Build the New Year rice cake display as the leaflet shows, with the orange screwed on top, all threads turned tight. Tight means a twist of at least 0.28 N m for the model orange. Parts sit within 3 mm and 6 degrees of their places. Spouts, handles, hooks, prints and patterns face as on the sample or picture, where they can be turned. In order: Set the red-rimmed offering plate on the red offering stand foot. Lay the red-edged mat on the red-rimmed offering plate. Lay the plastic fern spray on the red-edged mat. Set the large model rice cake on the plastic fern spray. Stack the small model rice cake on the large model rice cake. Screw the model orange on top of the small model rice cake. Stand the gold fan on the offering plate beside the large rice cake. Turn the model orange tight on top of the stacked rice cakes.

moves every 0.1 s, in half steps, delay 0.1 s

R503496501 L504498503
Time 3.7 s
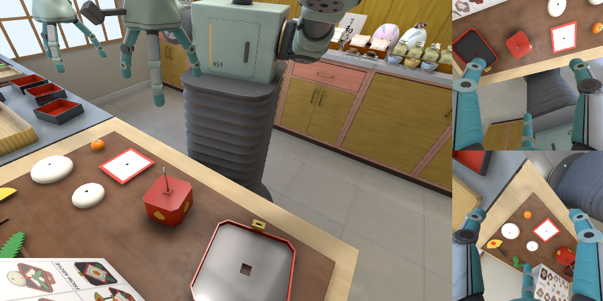C539 R393555411500600500594500465142t500418647i571541647m429541647e392483481 L470544354500600500406500535142t500582647i571459647m429459647e539499351

B500500504
B499501514
B498501528
R505498502 B496502543
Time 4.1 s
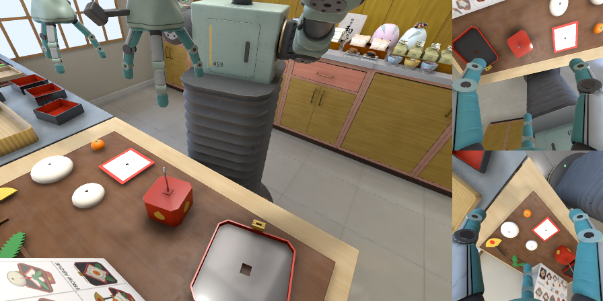C539 R394555409501600500594499467142t500418647i571541647m429541647e392483479 L472544353500600500406500533142t500582647i571459647m429459647e541499352

B496502556
B495503566
B495503573
B494504578
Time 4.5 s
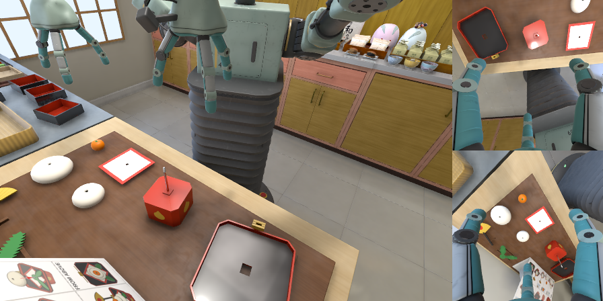C539 R405555391500600500598500483142t500418647i571541647m429541647e391483462 L492544349500600500401500517142t500582647i571459647m429459647e557499358

B494504580
B493503578
B494503574
B495503567
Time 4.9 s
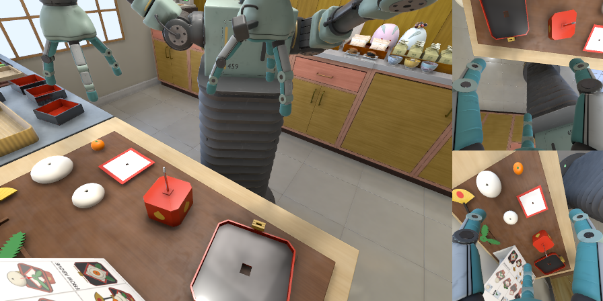C539 R425555370500600500600500505142t500418647i571541647m429541647e395483437 L518544348500600500400500495142t500582647i571459647m429459647e580499371

B496503557
L502498500 B496502544
B498501530
B499500516
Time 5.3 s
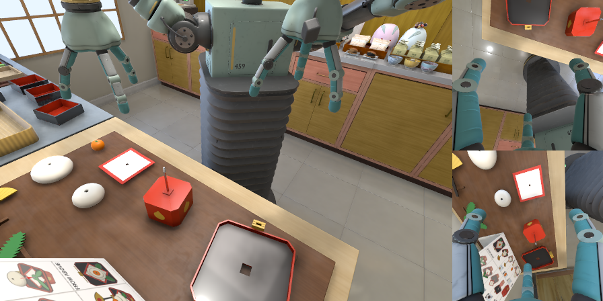C539 R441555359500600500598500520142t500418647i571541647m429541647e402483419 L536544351500600500402500480142t500582647i571459647m429459647e595499384

hold
hold
hold
hold
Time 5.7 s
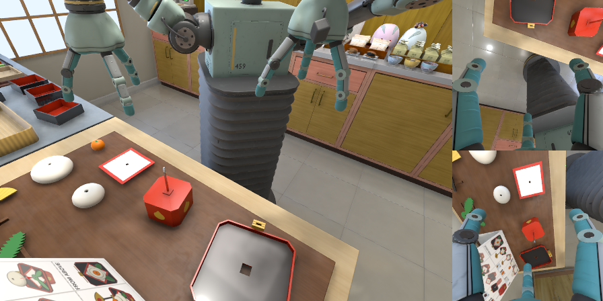C539 R442555358500600500598500521142t500418647i571541647m429541647e403483416 L537544352500600500402500478142t500582647i571459647m429459647e597499387

hold
E496499
E476493
E444483
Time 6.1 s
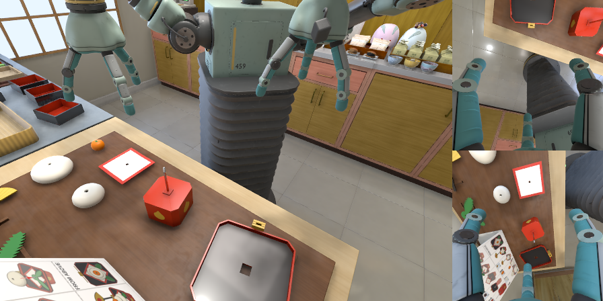C539 R442555358500600500598500521142t500418647i571541647m429541647e403483416 L538544352500600500402500478142t500582647i571459647m429459647e597499387

E411473
E391467
E391468
E413474
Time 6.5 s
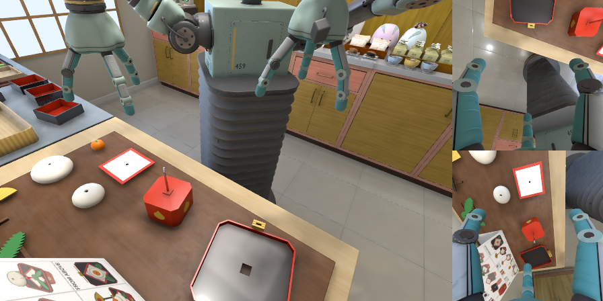C539 R442555358500600500598500521142t500418647i571541647m429541647e403483416 L538544352500600500402500478142t500582647i571459647m429459647e597499387

hold
hold
hold
hold
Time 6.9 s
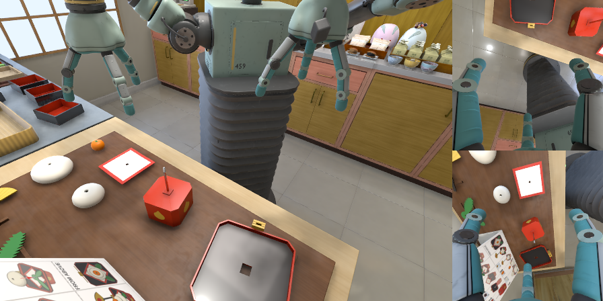C539 R442555358500600500598500521142t500418647i571541647m429541647e403483416 L538544352500600500402500478142t500582647i571459647m429459647e597499387

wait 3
Rt500499499i501501499m499501499
Rt500493496i507504496m493504496
Rt500483490i515509491m485509491
Rt500477484i521512485m479512485
Rt500480484i519511485m481511485
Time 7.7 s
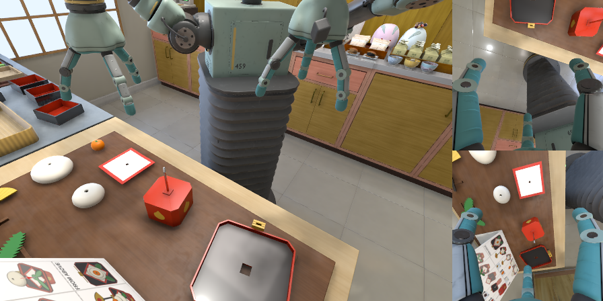C539 R442555358500600500598500521142t500411643i577545643m423545643e403483416 L538544352500600500402500478142t500582647i571459647m429459647e597499387

hold
hold
Rt500499499
hold
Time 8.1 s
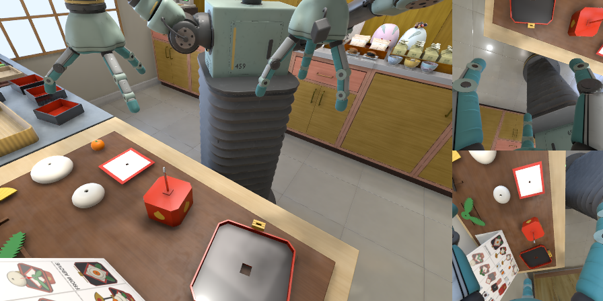C539 R442555358500600500598500521142t500392627i596555629m404555629e403483416 L538544352500600500402500478142t500582647i571459647m429459647e597499387

hold
R499496503
R496496505500502500500
R490496507
R483494511497504499500
R477494512497506499500
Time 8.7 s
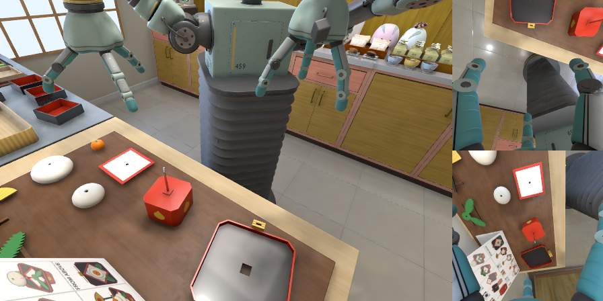C539 R441555358500600500598499521142t500391627i596555629m404555629e403483417 L538544352500600500402500478142t500582647i571459647m429459647e597499387

R472494515496508497500
R468494517499508498500
R465494519498510496500
R460496523498510496500
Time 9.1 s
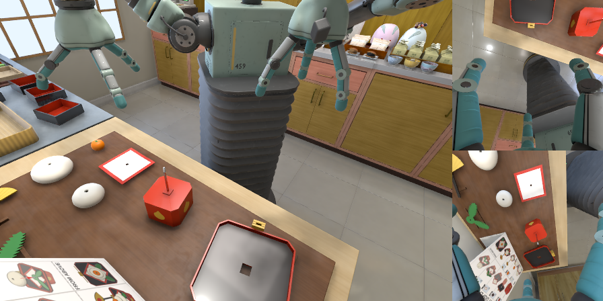C539 R436555360502600499599498517142t500391627i596555629m404555629e400485421 L538544352500600500402500478142t500582647i571459647m429459647e597499387

R457498525497512495500
R456502528497512495500e466536538
R457506529499512494500e465542536
R458510531498510492500e463548537
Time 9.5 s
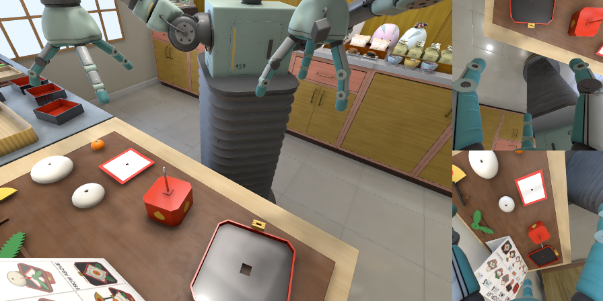C539 R429555364505600497599495510142t500391627i596555629m404555629e395489428 L538544352500600500402500478142t500582647i571459647m429459647e597499387

R459514530500510491500e465550536
R464518530500510491500e464556535
R468522530502508490500e466562529
R473526530501506488500e466568527
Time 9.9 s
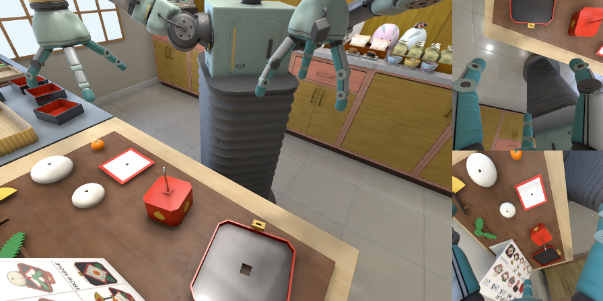C539 R423558368510599496599490504142t500391627i596555629m404555629e389497435 L538544352500600500402500478142t500582647i571459647m429459647e597499387

R478530527502504487500e466572522
R485534524502504486500e470574516
R494536519502500487500e471576506
R501538515502498487500e474580498
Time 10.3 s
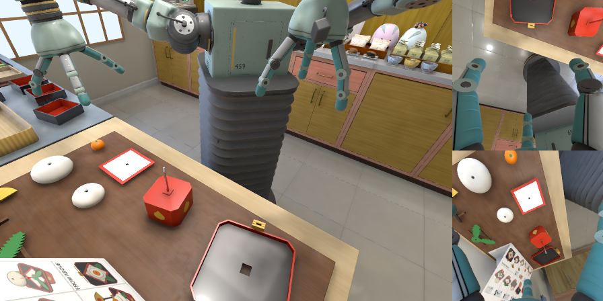C539 R419563372518598497598482502142t500391627i596555629m404555629e383509439 L538544352500600500402500478142t500582647i571459647m429459647e597499387

R508536511502496487500e478580489
R514536506502494487500e482578482
R521534501503490489500e485576472
R526530498503488492500e489572465
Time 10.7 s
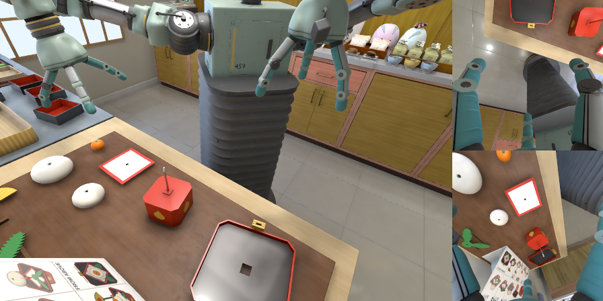C539 R420569374525597498597475504142t500391627i596555629m404555629e379521440 L538544352500600500402500478142t500582647i571459647m429459647e597499387

R530526493503486492500e493568456
R534522491502484495500e497558452
R536518488501482497500e498554449
R537512485500482500500e503542442
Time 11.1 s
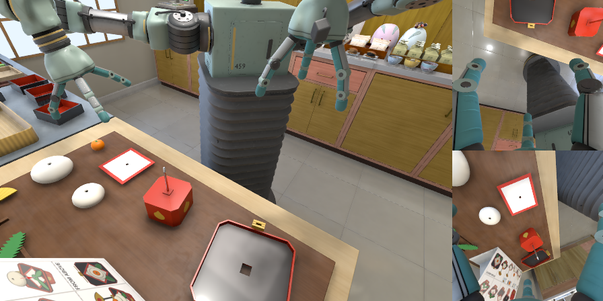C539 R425574372529596502595470511142t500391627i596555629m404555629e378532434 L538544352500600500402500478142t500582647i571459647m429459647e597499387

R537506485499482503500e505534441
R536500483499482503500e508522442
R536494483498482505500e510512441
R534490482497482508500e512504442
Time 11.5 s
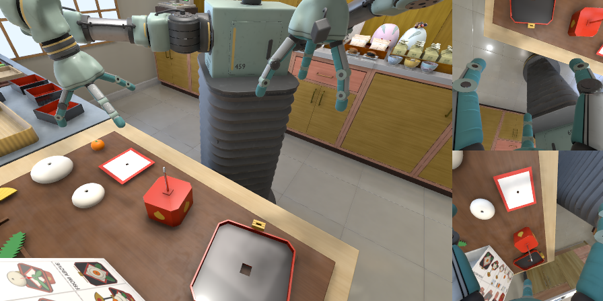C539 R431576369528596505594471521142t500391627i596555629m404555629e379538426 L538544352500600500402500478142t500582647i571459647m429459647e597499387

R532486483497482511500
R528484485497484511500
R524480485497486511500e517494446
R519476485496486513500e514482454 Le495500498
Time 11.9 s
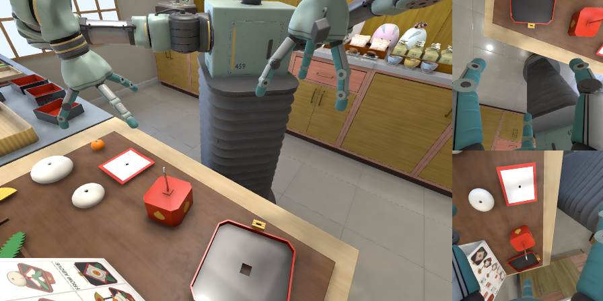C539 R435574366522597506593477530142t500391627i596555629m404555629e381539417 L538544352500600500402500478142t500582647i571459647m429459647e597499387

R518474486496488513500e516476458
R514472488495490516500e515468465
R512468489493490517500e515466465
R509468491493492517500e517462468
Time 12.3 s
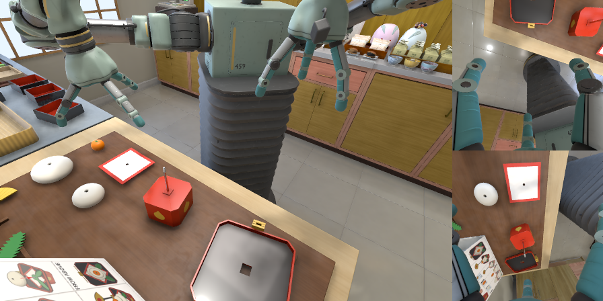C539 R437571364515599505592484536142t500391627i596555629m404555629e383537410 L538544352500600500402500478142t500582647i571459647m429459647e597499387

R506472495494494514500e513468477
R504474495496494513500e512468480
R503476496495496512500e511474483
R501478497497496511500e510474485
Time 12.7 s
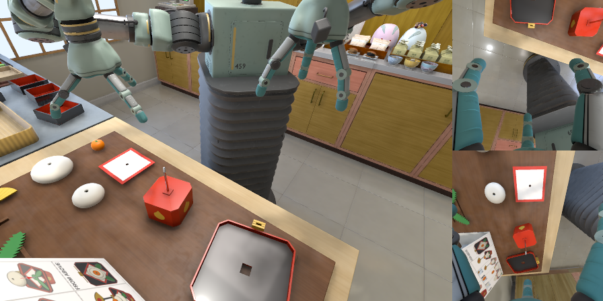C539 R438567362507600502591493540142t500391627i596555629m404555629e385531406 L538544352500600500402500478142t500582647i571459647m429459647e597499387

R501480497496498509500
R502482499497498508500
R500484500
R501488502498500505500
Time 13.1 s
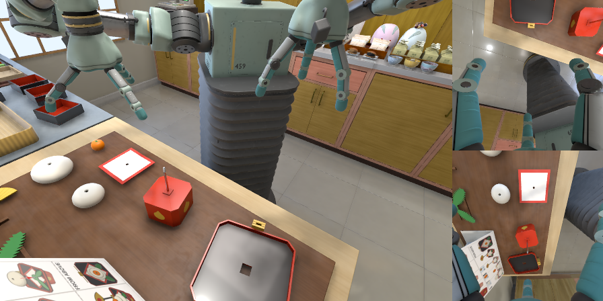C539 R438564361502600501591498542142t500391627i596555629m404555629e386527405 L538544352500600500402500478142t500582647i571459647m429459647e597499387

hold
hold
hold
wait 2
R502494504
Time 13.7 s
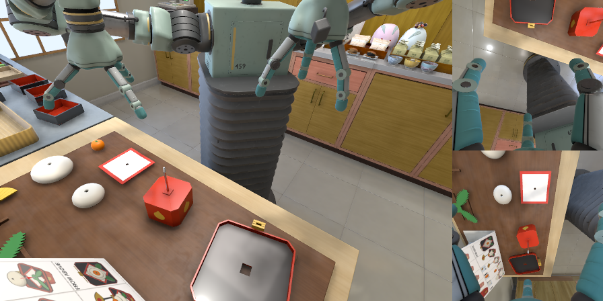C539 R438563361500600500591500541142t500391627i596555629m404555629e387526404 L538544352500600500402500478142t500582647i571459647m429459647e597499387

R503494505
hold
hold
hold
hold
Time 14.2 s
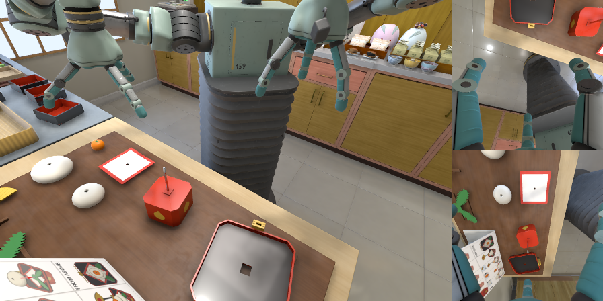C539 R438563362500600500591500541142t500391627i596555629m404555629e387526404 L538544352500600500402500478142t500582647i571459647m429459647e597499387

R514504493t500509508i491495506m509495506 L515502510500498500500
R526512482t500512510i488493508m512493508 L529506521500494500500
R549526463t500511509i490494507m510494507 L555512537500490500500
R568538449t500511508i490494507m510494507e539478437 L578516550500486500500
R589552429t500505504i496497504m504497504 L603522563500482500500
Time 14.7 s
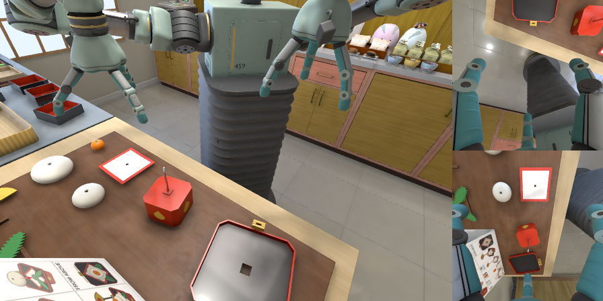C539 R441565359500600500591500541142t500402636i586549636m414549636e388525401 L541545354500600500403500476142t500582647i571459647m429459647e602500388

R605562416t500504503i496498503m504498503 L617526572500480500500
R615570408t500500499i500501500m500501500 L615528573500480500500
R620572406t500508503i490495505m510495505 L601524564500482500500
R619574404t500502501i498499502m502499502 L576518550500486500500
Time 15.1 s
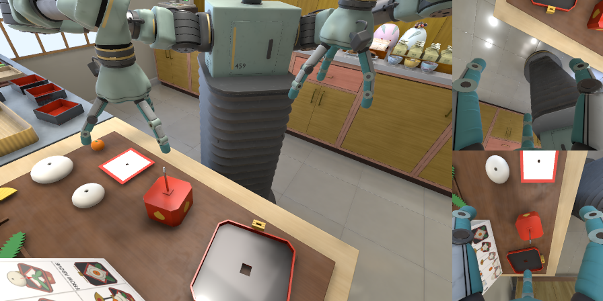C539 R456574346499600501591500541142t500408640i581547640m419547640e399522386 L558549364500600500406500466142t500582647i571459647m429459647e620504395

R618574402t500506503i490494505m510494505 L553510536500490500500
R618574402t500516506i478487508m522487508 L530506523
R618572402t500501500i497498502m503498502
R620572401t500493497i509505496m491505496
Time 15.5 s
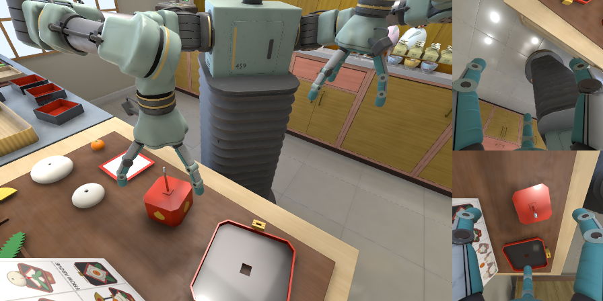C539 R475587330499600501591500541142t500416644i569540645m431540645e416525368 L569552370500600499408500460142t500582647i571459647m429459647e631507401

R620572401
R619572404
R615570406
R603562417
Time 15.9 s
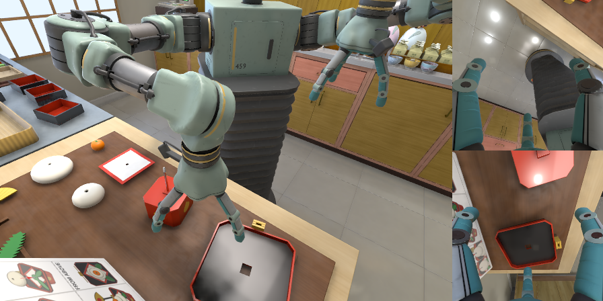C539 R494599314500600501591500541142t500410641i577545642m423545642e438532356 L569553371500600500408500460142t500582647i571459647m429459647e631507402

R588552427
R564538446
R544526463
R524512481
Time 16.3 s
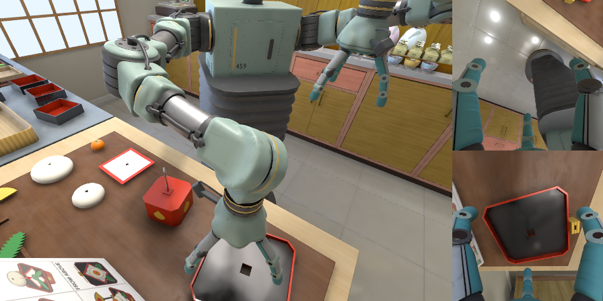C539 R510609301500600501591500541142t500409641i578545642m422545642e460539351 L569553371500600500408500460142t500582647i571459647m429459647e631507402

hold
hold
hold
hold
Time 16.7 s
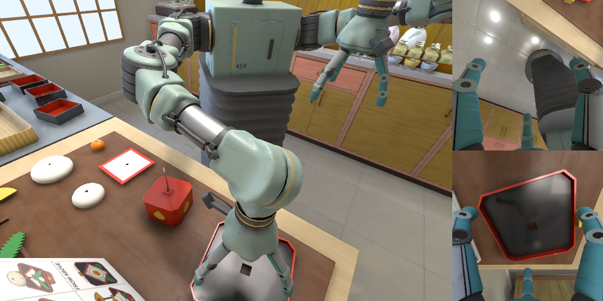C539 R513611298500600500591500541142t500409641i578545642m422545642e466541350 L569552371500600500408500460142t500582647i571459647m429459647e631507402

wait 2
L500496504
R496496502
hold
L497496504
hold
